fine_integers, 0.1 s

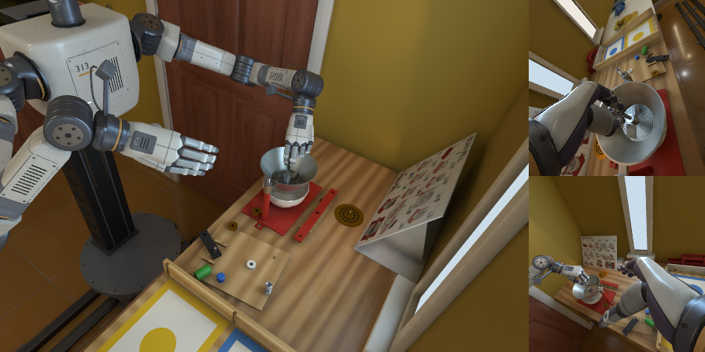R 543 -98 1228, -6 78 -62, 99 12 5, 96, tips 15 -12 123, 21 106 124, 4 106 125, -13 107 122, -28 104 102. L 630 221 1017, 5 -7 -100, -41 91 -8, 10, tips 15 -34 124, 24 -60 125, 6 -58 125, -10 -42 57, -22 -41 51. Base. Camera 960 -500 1686, -36 63 -69, 83 55 8
54279,-9813,122756,-15615,-17973,-8004,9600,1494,-1203,12307,2111,10563,12424,394,10632,12533,-1255,10667,12163,-2814,10435,10223,63040,22122,101730,-6483,30370,-1239,1038,1473,-3396,12361,2413,-6047,12529,569,-5820,12491,-993,-4239,5663,-2183,-4121,5134,0,0,0

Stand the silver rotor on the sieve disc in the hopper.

54276,-9816,122759,-15615,-17973,-8005,9600,1492,-1200,12307,2112,10562,12425,393,10631,12533,-1256,10666,12164,-2815,10434,10224,63035,22113,101735,-6482,30369,-1238,1820,1473,-3096,12461,2413,-6347,12529,669,-6320,12491,-993,-4139,6063,-2183,-4021,5534,0,-3,1
